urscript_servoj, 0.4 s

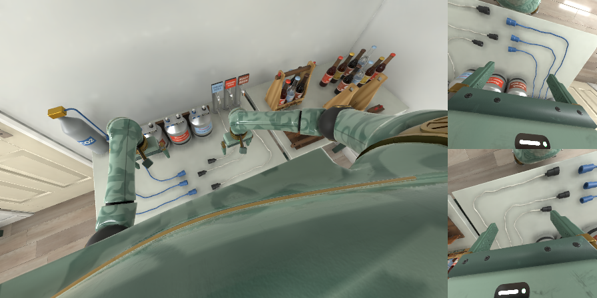R joints 36 36 -73 83 72 -82 72, 377 -219 263, 0 0 -100, 0 100 0, 110. L joints 18 -3 -17 84 48 -128 63, 419 133 343, 0 0 -100, 0 100 0, 110. Torso joints 663. Base. Camera 70 -25 941, 42 -18 -89, -39 -92 0
servoj([0.6345, 0.6226, -1.2783, 1.4505, 1.2593, -1.4301, 1.2605]) # right
rq_move(0) # right
servoj([0.3159, -0.0530, -0.2886, 1.4722, 0.8429, -2.2408, 1.1020]) # left
rq_move(0) # left
set_torso([0.663])
set_base([0.000, 0.000, 0.0000])

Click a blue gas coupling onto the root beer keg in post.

servoj([0.6244, 0.6236, -1.2602, 1.4622, 1.2536, -1.4439, 1.2645]) # right
servoj([0.3137, -0.0534, -0.2862, 1.4838, 0.8468, -2.2522, 1.1067]) # left
set_torso([0.620])
set_base([0.000, 0.000, 0.0001])
